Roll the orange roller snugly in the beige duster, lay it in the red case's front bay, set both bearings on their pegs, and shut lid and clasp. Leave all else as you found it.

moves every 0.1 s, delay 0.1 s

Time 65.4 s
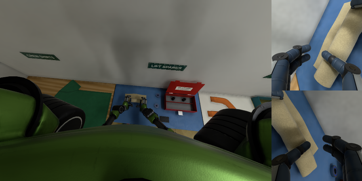C567 R516733325493542590544420541024t500480644i512521646m488521646e571647224 L483733330532542585531580449023t500519645i512479647m488479646e434645226

hold
Rt500496502 Lt500509502
Rt500495502
Rt500494502 Lt500510501
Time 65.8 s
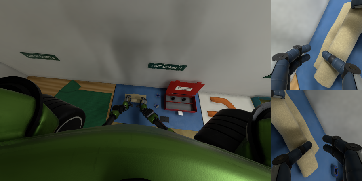C567 R516734325493542590544420541023t500482645i512521646m488521646e571647225 L483733330532542585531580449024t500520645i512479647m488479646e434645227

Rt500493502
R502501508t500492502 L501502507t500510502
R503501518 L502502516t500510502
R504500527t500491502 L503501525
R505500531 L504501529t500510502
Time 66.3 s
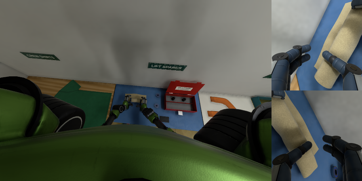C567 R517733328493542590544420541024t500481645i512521646m488521646e568648226 L484733333532542585531580449025t500521645i512479647m488479646e436647230

R505500533t500491502 L505500531
R505500533 L505501532t500509502
R505500531 L504501530
R505501528 L504501527
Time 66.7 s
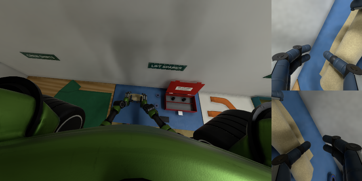C567 R518733337493542590544420541026t500478646i512521646m488521646e564649229 L485732342532542585531580449027t500523646i512479647m488479646e439648235

R504501520 L502495515t500506501
L501489501
L498489485t500503501
Rt500496501 L497494474t500497500
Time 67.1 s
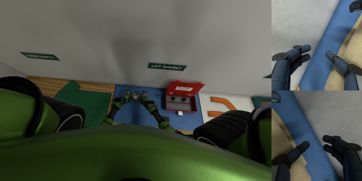C567 R519732344493543590544420542028t500476646i512521646m488521646e561650233 L486731347532543585530580448033t500529647i512479647m488479646e440649238

L496505475t500494499
Rt500497500 L498513484t500494498
R501497495t500498500 L499514493t500496499
R500490491t500499500 L500509499
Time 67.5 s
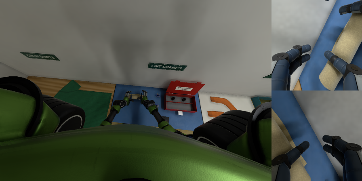C567 R519732344493543590544420541029t500475646i512521646m488521646e561650233 L485732340532542585530580449028t500524646i512479647m488479646e438648234

R498490481 Lt500499500
R496494473t500501499
R496505474t500503499
R498513483 Lt500503501
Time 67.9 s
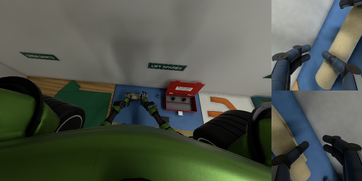C567 R518730337493543590544420541029t500475646i512521646m488521646e564649227 L485733340532542585530580449024t500520645i512479647m488479646e438648233

R499514493t500502500
Lt500504501
hold
Lt500504501
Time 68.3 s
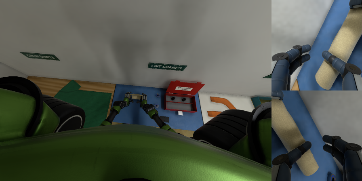C567 R518733335493542590544420541023t500481645i512521646m488521646e564649228 L485733340532542585531580449024t500520645i512479647m488479646e438648234

Rt500495501 Lt500505501
hold
R501502503t500494501 L500501503
R503501513t500493502 L501501512t500505501
R504501522t500492502 L503500522
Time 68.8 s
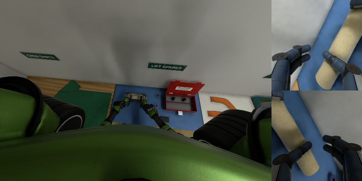C567 R518733336493542590544420541023t500481644i512521646m488521646e564649229 L485733341532542585531580449025t500521645i512479647m488479646e438648235

R505501529t500492502 L504500529t500505501
R506501532t500492502 L505500532
R506501533 L505500533
R506501532t500492502 L505501532t500506501
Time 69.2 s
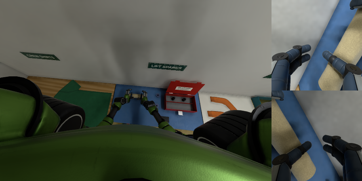C567 R519733346493542590544420541025t500479645i512521646m488521646e560650235 L487732351532542585531580449025t500521645i512479647m488479646e442650242

R505501530t500492501 L504500530
R505498524t500492501 L503498525
R503492515 L502491515
R502487507t500495501 L501487507
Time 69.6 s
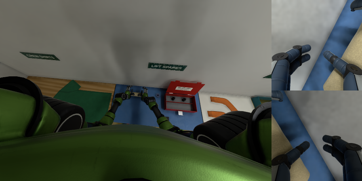C567 R521732354493543590544420542030t500474646i512521646m488521646e557651240 L488731359532543584530580448029t500525646i512479647m488479646e444651249

Rt500498500 L501488502t500501500
Rt500504499 Lt500497499
R500497498t500506499 Lt500496499
hold
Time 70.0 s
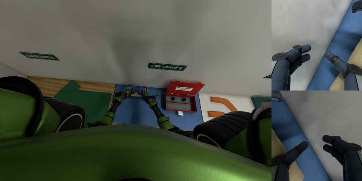C567 R521729355493543590544420541030t500474646i512521646m488521646e557651239 L488729359532542585530580448029t500525646i512479647m488479646e443651248

Lt500498500
hold
R500499499498499500500t500493500i500508500m500508500 L500498499498501500500t500508500i500491500m500492500
R499497497494497500500t500484500i500516500m500517500 L500497497494503501500t500516500i500483500m500483500
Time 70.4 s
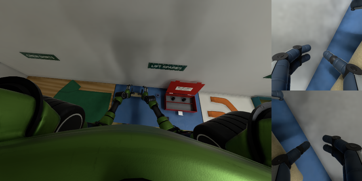C567 R521729354493543590544420542030t500476646i512523646m488522646e557651239 L488729359532543584530580448030t500524646i512477647m488477646e444651248

R499495495489495501500t500479500i500521500m500521500 L500495495489505502500t500521500i500479500m500479500
R498494493484493501500m500516500 L500494493484507503500
R498494493481492502500 L500494492481508504500
R497494492480491502500 L500494492480509504500
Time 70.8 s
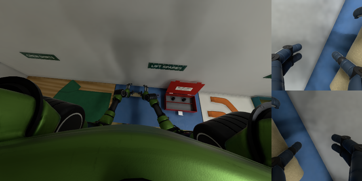C567 R520728353486556582541428556070t500456646i512542647m488543647e557651240 L488727357536556575524572435070t500544646i512458647m488458647e444651250

R497495493479491502500 L500495492480509504500
R497496492479491502500 L501496492479510504500
R497497492479491502500 L501497492479510504500
R498498492479491502500 L501498492479510505500
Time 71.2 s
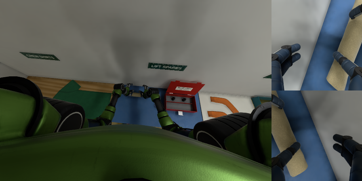C567 R519727350477573564536445575072t500455646i512543646m488544647e555651246 L488727354541573555513555418071t500545646i512457647m488457646e446651257

R497499493479490502500 L500499492479509505500
R498500493479491502500 L501500492479509504500
R497502493479491502500 L501502492479509504500
R497503492479491501500 L501503492479509504500
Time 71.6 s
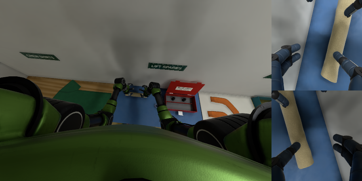C567 R518727347470584545529463588072t500455646i512543646m488544647e554650254 L488727351541584535503537407071t500545646i512457647m488457646e448650265

R497504492479491501500 L501504492480509504500
R497505493479491502500 L501504492480509504500
R497505494481491502500 L501505493482509504500
R498504495484493501500 L501504494485507503500
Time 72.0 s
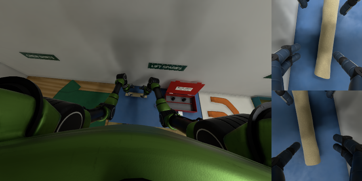C567 R517729344464592518519488597072t500455646i512543646m488544647e552647270 L489729348539592508490512401071t500545646i512457647m488457646e451647281

R499502495489495501500 L501502496489505502500
hold
R500499497497499500500 L500499498497501501500
R500499498
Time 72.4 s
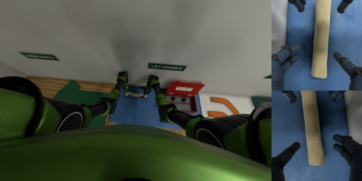C567 R516730342463593508515498599072t500455646i512543646m488544647e551645276 L489730347538593497486502401071t500545646i512457647m488457646e453645287

hold
hold
R498511497499499500500 L498511495499499500500
R496522494499498500500 L496521492498499500500
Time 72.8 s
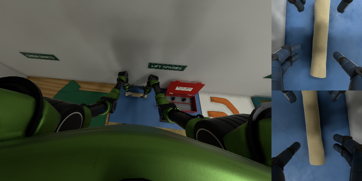C567 R516731343463593507514499599072t500455646i512543646m488544647e550644278 L489730347537593496486502401071t500545646i512457647m488457646e453644288

R496529493499498500500 L496529491
R497530495 L497530494499499500500
R499528497 L499529496
R500526498 L500526499
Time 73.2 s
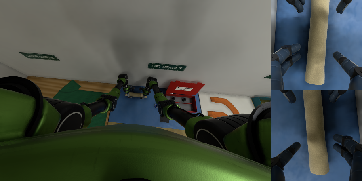C567 R515739341463593505513500599072t500455646i512543646m488544647e549642282 L488739345537593495487500401071t500545646i512457647m488457646e454643291

R500518499500500500500 L500518499
hold
hold
hold
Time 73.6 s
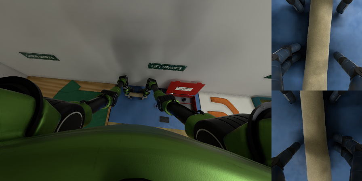C567 R515745341463593505513500599071t500455646i512543646m488543646e548639289 L488745344537593495487500401071t500545646i512457647m488457646e455640298

hold
hold
hold
L500499499
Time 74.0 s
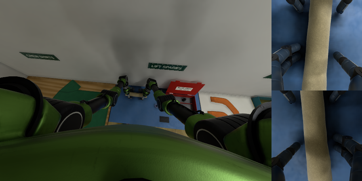C567 R515745341463593505513499599072t500455646i512543646m488543646e548639290 L488745345537593495488500401071t500545646i512457647m488456646e455640298

hold
Rm500502501
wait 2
Rt500508500i500491500m500492500 Lt500492500i500508500m500509500
Rt500512500i500488500m500488500 Lt500488500i500512500m500512500
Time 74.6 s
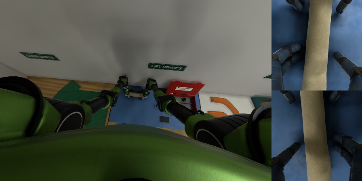C567 R515745341463593505513499599072t500455646i512543646m488543647e548639289 L488745345537593495488500401072t500545646i512457647m488456646e455640298

Rt500512500i500488500 Lt500488500i500512500m500512500
Rt500512500i500488500m500488500 Lt500488500i500512500m500512500
R501500496t500511500i500490500m500488500 Lt500498500i500501500m500501500
Rt500506500i500495500m500489500 Lt500494499i500504499m500504499
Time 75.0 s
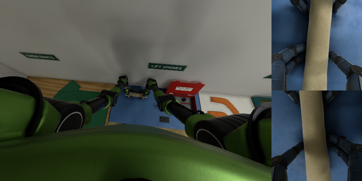C567 R515745342463593506513499599047t500468646i512530647m488534647e548639289 L488745344537593495488500401045t500532646i512470647m488469647e455640298

Rt500505500i500495500m500495500 Lt500488497i500509498m500509498
Rt500502499i500499500 Lt500482495i500515497m500514497
Rt500509498i500494499m500495499 L500498499
Rt500515495i500488497m500490498 Lm500511498
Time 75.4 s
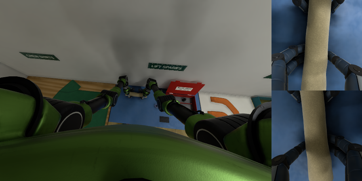C567 R515745341463593506513499599039t500472646i512529647m488528647e548639289 L488745344537593495488500401037t500527645i512471646m488474646e455640298

Rt500519493i500485495m500486496
Ri500485496 Li500515496
Rt500518494 Lt500485495m500511497
Rm500487497
hold
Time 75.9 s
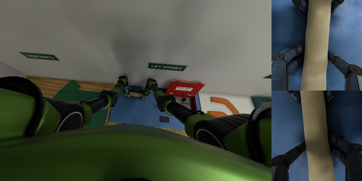C567 R515745341463593506513499599037t500474645i512529647m488527646e548639289 L488745344537593495488500401037t500527645i512471647m488474646e455640297

hold
hold
hold
hold
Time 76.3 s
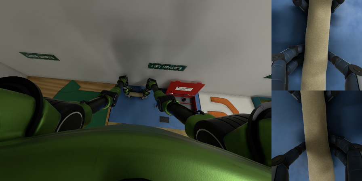C567 R515745341463593505513499599038t500474645i512529647m488527646e548639289 L488745344537593495488500401036t500526644i512471647m488474646e455640297

hold
hold
hold
Lm500511497
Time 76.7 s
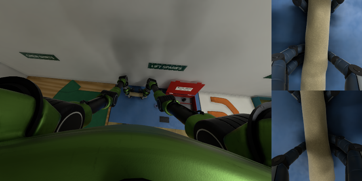C567 R515745341463593505513499599037t500474645i512529647m488527646e548639289 L488745344537593495488500401036t500526644i512471647m488475646e455640297

hold
R500494498500500500500 L500493499501500500500
R499483497502500500500 L500482498503500500500
R498473494505500500500 L498472496506500500500
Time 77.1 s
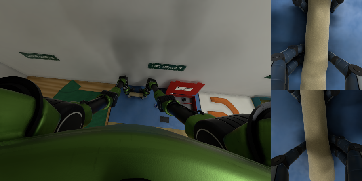C567 R515744341463593506513499599038t500474645i512529647m488528647e549640286 L488743344537593496488501401036t500526644i512471647m488475646e454642294

R496465491508499499500 L496466491508500499500t500490498i500511498m500507499
R492461485511499499500 L492462485511500498500t500495499i500508498m500504499
R488457480513498499500 L488458479513499498500t500493499i500510498m500505499
R486457479514498499500 L486457478514499498500t500494499i500508499m500504499
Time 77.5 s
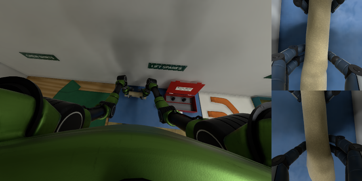C567 R513734339464592514512490599038t500474645i512529647m488528647e550646272 L486733342538592505488510401037t500527645i512471647m488474646e451647281

R487461480513499499500 L487461480513499498500t500492498i500509498m500505499
R491471486509499499500 L490471485510499499500t500490498i500510498m500507499
R495483491 L495484491t500488497i500512497m500508498
Lt500486496i500513497m500509498
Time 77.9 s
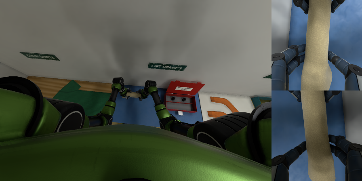C567 R510722334466590525510477597038t500474645i512529647m488528647e553650256 L482721337539590518490524403037t500527645i512471647m488475646e447651262

Lt500485495i500515496m500511497
Lt500484495
hold
hold
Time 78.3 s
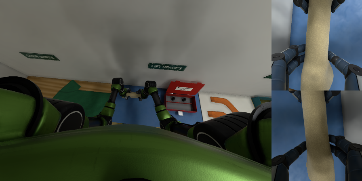C567 R509721333465590526510476596038t500474645i512529647m488528647e553650253 L482721336539590519490524404036t500526645i512472647m488475646e446651259

hold
hold
L500500498
hold
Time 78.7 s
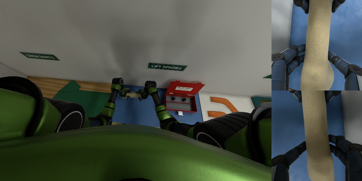C567 R509721333465590526510476597038t500474645i512529647m488528647e553650254 L482721336539590519490525404036t500526645i512471647m488475646e446651259

hold
hold
hold
R500499499501500500500
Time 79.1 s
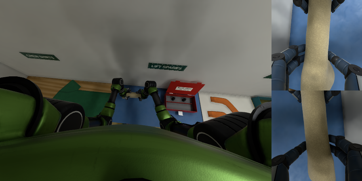C567 R509721333465590526510476597037t500474645i512529647m488527647e553650254 L482721336539590519490524404036t500526645i512471647m488475646e446651259

hold
B500494500
B499481500
B498467500
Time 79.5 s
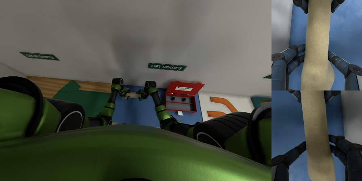C567 R510721333466590526510476596037t500474645i512529647m488527647e554650253 L483721336540590519490524404036t500526645i512471647m488475646e447651259

B498459500
B498461500
B498473500
R497499500
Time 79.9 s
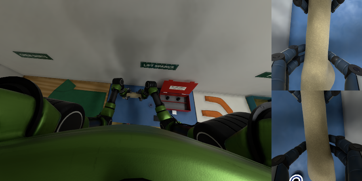C567 R507721333465590527510476596037t500474645i512529647m488527647e549650254 L480721336539590519490525404036t500526645i512471647m488475646e442651259

B500499500
B500501500
L495500500500501499500 B500500500
B500498500
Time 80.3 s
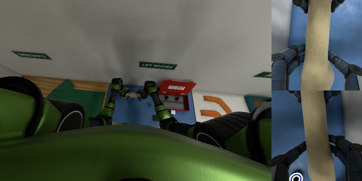C567 R510721333466590526510476596037t500474645i512529647m488527647e556650253 L483721336540590519490524403036t500526645i512471647m488475646e449651258

B500496500
B500495500
B500495500
B500495500
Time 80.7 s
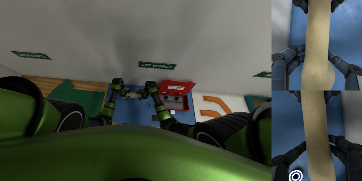C567 R509721333465590526510476596037t500474645i512529647m488527647e551650254 L481721336539590519490525404036t500526645i512471647m488475646e445651259

B499495500
B499495500
B500494500
B500493500
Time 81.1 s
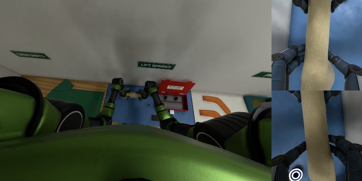C567 R510721333466590526510476596037t500474645i512529647m488527647e554650253 L482721336540590519490525404036t500526645i512471647m488475646e447651259

B499492500
B499491500
B500491500
B500491500
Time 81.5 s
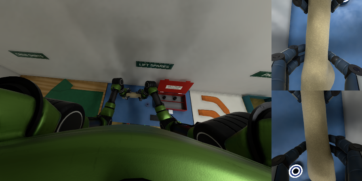C567 R509721333465590526510476596037t500474645i512529647m488527647e552650254 L482721336540590519490525404036t500526645i512471647m488475646e446651259

B499491500
B499491500
B499490500
B500490500
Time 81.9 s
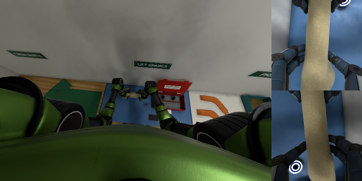C567 R509721333465590526510476596037t500474645i512529647m488527647e553650253 L482721336540590519490525404036t500526645i512471647m488475646e447651259

B500489500
B499489500
B499489500
B499489500
